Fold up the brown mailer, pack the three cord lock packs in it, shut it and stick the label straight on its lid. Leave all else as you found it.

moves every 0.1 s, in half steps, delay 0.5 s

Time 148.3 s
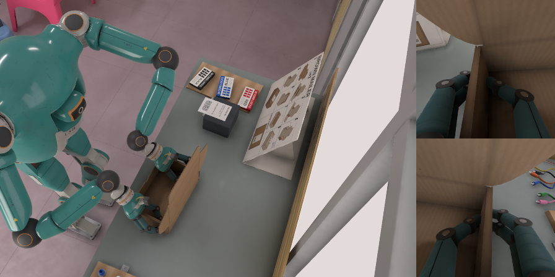C558 R478833369568563462467480408004t500486646i512509645m488505644e379822357 L504834419578559478459522412003t500508642i512486646m488489644e480770497

R498468499t500498499i500503500m500504500 L499514502t500482490
R493448501499500497500t500497499i500504500m500506500 L500510500m500516493
R488430498501494498500t500489499i500513501m500516502e507476476
R482422492503484499500t500488499m500516502e495464460 Li500519492
R481434473506464501500t500493500i500510501m500513502e459452442
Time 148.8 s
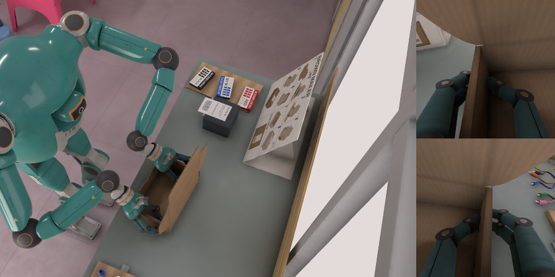C558 R478832369568563462467480408008t500483647i512511645m488506644e379822357 L504834419578559479459522411003t500508642i512486646m488489645e480770496

R482446455509448500500t500499500
R481452445511442501500
R482454443511440501500m500502500 L500508500
R483454444512438500500i500501500 L499506502
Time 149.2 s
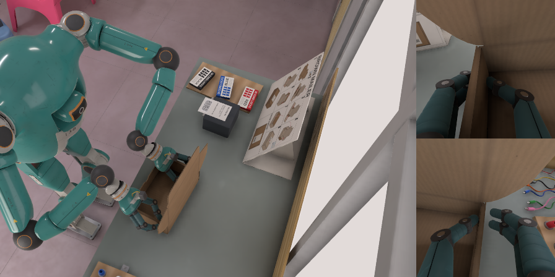C558 R476818369571562466472481406029t500474646i512521646m488519646e380817352 L504834419578559478459521411004t500508642i512486646m488489645e480770497

R485456445512436500500 L501502505
R494460453512436500500 L504502516500500500500
R510466466512436500500 L509502528500498500500
R530480480510434499500 L512502535500496500500
